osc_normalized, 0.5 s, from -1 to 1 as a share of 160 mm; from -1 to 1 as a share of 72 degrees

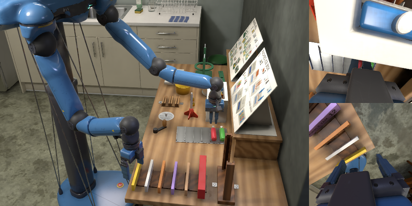R 519 -248 116, 0 0 -100, 0 -100 0, 94. L 651 316 56, 1 0 -100, 91 41 1, 16. Base. Camera 1141 -1042 1063, -45 72 -53, 86 52 -3

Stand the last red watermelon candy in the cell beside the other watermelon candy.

[0.000, 0.000, 0.000, 0.000, 0.000, 0.000, -1.00, 0.001, -0.003, -0.175, 0.000, 0.000, 0.000, 0.65, 0.000, 0.000, 0.000]
